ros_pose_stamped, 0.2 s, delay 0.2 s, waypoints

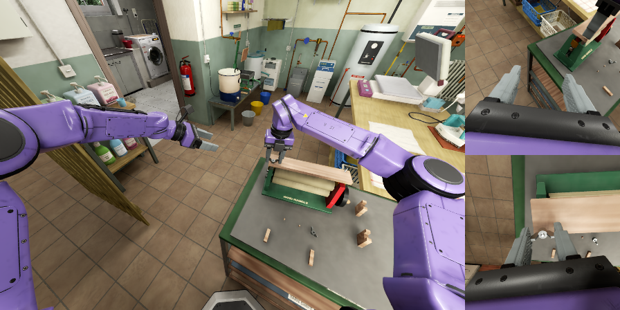R 557 -196 1064, 0 -1 -100, -24 -97 1, 38. L 624 49 1108, 25 -79 -57, -95 -30 0, 70. Base. Camera 133 -5 1500, 72 -4 -69, -6 -100 0
right_pose: {position: {x: 0.5574, y: -0.1957, z: 1.0637}, orientation: {x: 0.992, y: -0.123, z: 0.000, w: 0.003}}
right_gripper: {position: 0.0385}
left_pose: {position: {x: 0.6243, y: 0.0490, z: 1.1085}, orientation: {x: 0.714, y: -0.523, z: 0.376, w: 0.274}}
left_gripper: {position: 0.0702}
base: {forward: 0.0000, left: 0.0000, turn_left: 0.000}

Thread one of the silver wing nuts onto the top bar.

right_pose: {position: {x: 0.5556, y: -0.1966, z: 1.0625}, orientation: {x: 0.796, y: -0.606, z: -0.001, w: 0.003}}
right_gripper: {position: 0.0300}
left_pose: {position: {x: 0.6240, y: 0.0489, z: 1.1087}, orientation: {x: 0.712, y: -0.522, z: 0.379, w: 0.278}}
base: {forward: 0.0000, left: 0.0000, turn_left: 0.001}
